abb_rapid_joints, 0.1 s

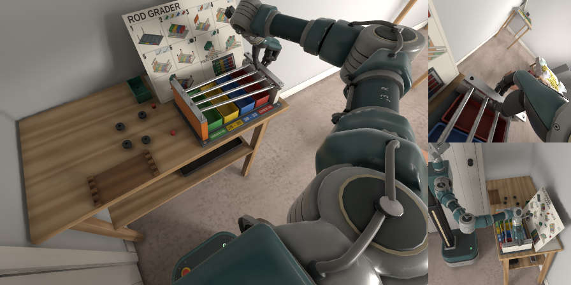R joints 84 66 -90 81 -128 96 -77, 538 -514 112, -5 -2 -100, 2 -100 2, 17, tips 16 31 124, 24 63 125, 7 63 126, -10 43 56, -22 42 51. Torso joints 637. Base. Head -32 59. Camera 111 -42 563, 44 -27 -86, -53 -85 0
MoveAbsJ [84.4,65.9,-90.4,81.2,-127.8,96.3,-77.1], vmax, fine, tool0;
g_MoveTo 17.2;
Set_thumb [15.6,31.0,124.0];
Set_index [23.6,63.4,125.2];
Set_middle [6.5,62.9,125.6];
Set_ring [-9.8,43.2,55.5];
Set_little [-22.0,42.0,50.8];
Set_torso [637.1];
Set_base [0.0,0.0,0.0];
Set_head [-32.0,58.6];

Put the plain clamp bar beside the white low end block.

MoveAbsJ [87.9,65.7,-94.7,80.5,-126.1,95.3,-77.1], vmax, fine, tool0;
g_MoveTo 2.3;
Set_thumb [15.7,44.5,120.1];
Set_index [22.7,56.7,123.3];
Set_middle [5.9,55.0,122.5];
Set_ring [-10.0,43.0,55.6];
Set_little [-21.4,41.5,50.9];
Set_torso [633.4];
Set_base [-0.1,0.1,0.0];
